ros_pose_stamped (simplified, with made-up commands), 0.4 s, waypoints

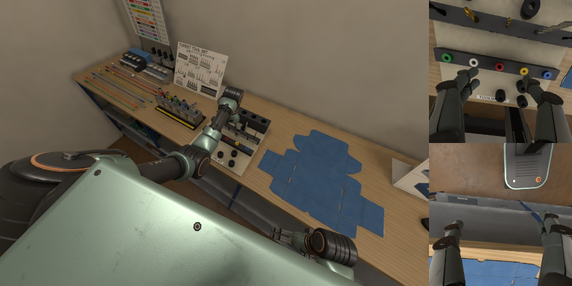R 226 -259 47, 1 0 -100, 1 100 0, 126, tips 0 -75 146, 12 74 147, -12 74 147. L 593 160 115, 0 0 -100, -4 -100 0, 78, tips 0 49 150, 12 -47 151, -12 -46 151. Base. Head 24 57. Camera 117 28 737, 50 23 -84, 41 -91 0
right_pose: {position: {x: 0.2264, y: -0.2587, z: 0.0469}, orientation: {x: 0.003, y: 1.000, z: 0.001, w: 0.004}}
right_gripper: {position: 0.1261}
right_thumb: {thumb_x: 0.0000, thumb_y: -0.0749, thumb_z: 0.1456}
right_index: {index_x: 0.0115, index_y: 0.0738, index_z: 0.1467}
right_middle: {middle_x: -0.0115, middle_y: 0.0738, middle_z: 0.1467}
left_pose: {position: {x: 0.5935, y: 0.1595, z: 0.1154}, orientation: {x: -1.000, y: 0.020, z: -0.001, w: 0.001}}
left_gripper: {position: 0.0782}
left_thumb: {thumb_x: 0.0000, thumb_y: 0.0492, thumb_z: 0.1504}
left_index: {index_x: 0.0115, index_y: -0.0467, index_z: 0.1510}
left_middle: {middle_x: -0.0115, middle_y: -0.0456, middle_z: 0.1505}
base: {forward: 0.0000, left: 0.0000, turn_left: 0.000}
head: {pan: 0.425, tilt: 0.989}

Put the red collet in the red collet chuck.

right_pose: {position: {x: 0.2265, y: -0.2586, z: 0.0469}, orientation: {x: 0.003, y: 1.000, z: 0.000, w: 0.005}}
right_index: {index_x: 0.0115, index_y: 0.0736, index_z: 0.1468}
right_middle: {middle_x: -0.0115, middle_y: 0.0736, middle_z: 0.1468}
left_gripper: {position: 0.1261}
left_thumb: {thumb_x: 0.0000, thumb_y: 0.0751, thumb_z: 0.1454}
left_index: {index_x: 0.0115, index_y: -0.0737, index_z: 0.1468}
left_middle: {middle_x: -0.0115, middle_y: -0.0740, middle_z: 0.1468}
head: {pan: 0.423, tilt: 0.989}
